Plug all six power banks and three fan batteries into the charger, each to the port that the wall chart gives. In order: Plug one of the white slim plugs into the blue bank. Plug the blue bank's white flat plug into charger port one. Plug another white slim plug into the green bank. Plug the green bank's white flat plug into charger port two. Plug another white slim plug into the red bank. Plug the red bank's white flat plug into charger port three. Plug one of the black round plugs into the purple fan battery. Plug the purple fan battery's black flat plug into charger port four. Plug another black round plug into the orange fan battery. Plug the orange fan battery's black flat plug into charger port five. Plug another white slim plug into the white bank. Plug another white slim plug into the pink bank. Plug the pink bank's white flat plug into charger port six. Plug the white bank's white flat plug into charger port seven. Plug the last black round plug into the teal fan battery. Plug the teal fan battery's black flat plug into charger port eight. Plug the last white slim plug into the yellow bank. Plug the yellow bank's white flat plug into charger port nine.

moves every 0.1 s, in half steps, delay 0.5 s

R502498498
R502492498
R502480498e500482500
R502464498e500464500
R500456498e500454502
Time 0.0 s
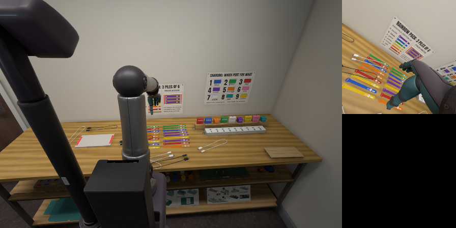C532 R472628476500600500499500600096t515488623i521606624m504606625r487607622l472604602e472544366

R500462498e500460502
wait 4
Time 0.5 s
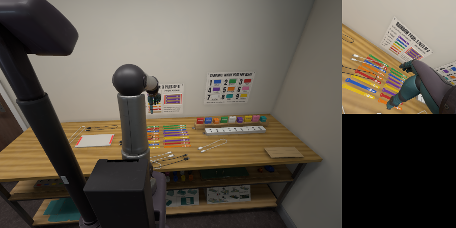C532 R472626476500600500499500600096t515488623i521606624m504606625r487607622l472604602e472542366

hold
Ri499500500m500490500r500497501
Ri497500500m500466493r500476499l501488505
Ri495500500m501445471r501442481l505457504
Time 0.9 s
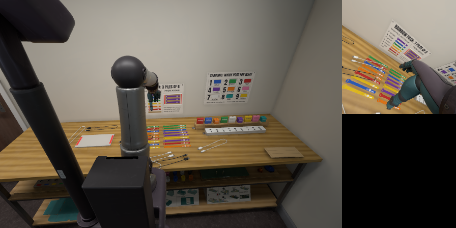C532 R472621476500600500499500600096t515488623i521606624m504606625r487607622l472604602e472537366

Ri495500500m502452457r502441455l507438480
Rm501474462r503463450l505451456
Rl503479459
Rm501498493r501499489l501498478
Rm501500495l500501492
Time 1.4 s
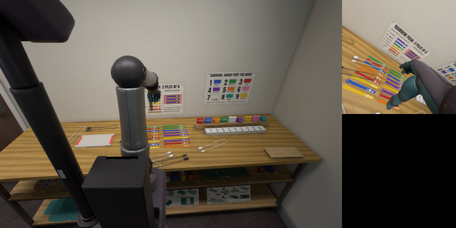C532 R472621476500600500499500600091t515488623i519606624m504582622r487590622l473596606e472537366

Rr500500498
Rr500501496l500501497
R510508497496502504500t500510501i500484501
R526528496491508513500t500512501i500483498
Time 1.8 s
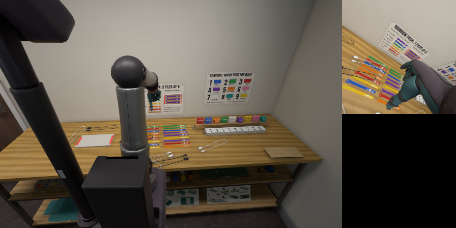C532 R472621476500600500499500600072t515488623i515605624m506544579r490539571l479538566e472537366

R548554496482516525500t500513501i500485495
R574584497473522536500t500510497i501487483
R594600497471522542500t500511490i501489485
R608606498473516540500t500513483i501490490
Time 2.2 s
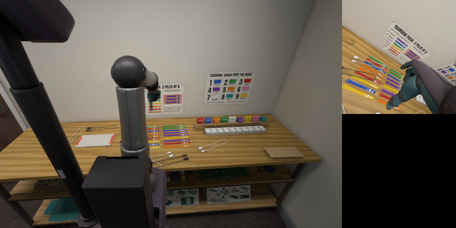C532 R472621476500600500499500600071t515488623i515605624m507544575r490540567l479539560e472537366

R618600495482502533500t500509486i501490498
R626588495492482521500t501511491i501490500
R634576492503462512500t501510497i500495500
R638564492512446503500t501511499i500497500
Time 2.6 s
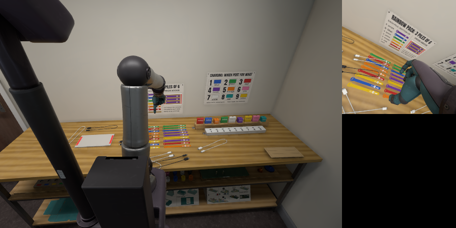C532 R479630475486599490507511599042t515505623i516580613m507544575r490540566l479539559e474538372

R632554492518440499500t500502499i501495498m500500499r500500499
R614542494520444497500t500497500i500498500r499500500
R586530494516458497500t501500500
R552518496510474497500t501503500m500500501
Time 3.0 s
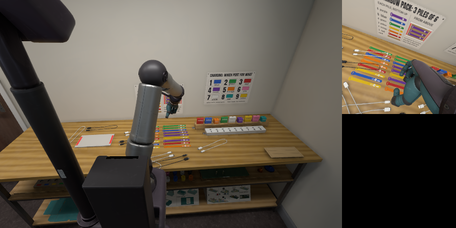C532 R497646475470593479503522597022t516519607i517568608m507544575r490540566l479539559e487544386

Rt501504500
Rt500505498i501495497m500500499r500500499
Rt500502500i500501500m499500500r501500500
hold
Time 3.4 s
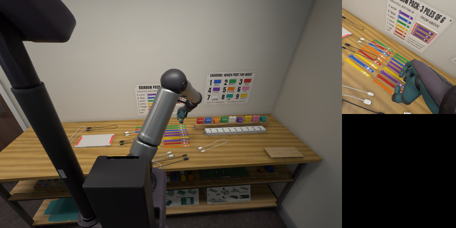C532 R518654474477595479473514595016t517523606i518565607m507544574r490540566l479539559e505554392

Ri499503501m500500501
hold
hold
R498496496
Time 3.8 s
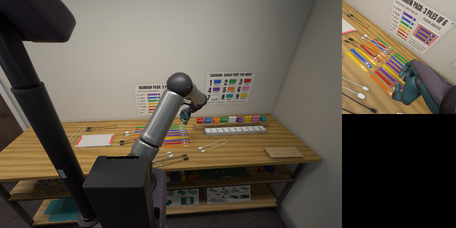C532 R522656474479596480466512593010t517529606i518563606m507544574r490540566l479539559e511557393

hold
hold
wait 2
B500497500
B500487500
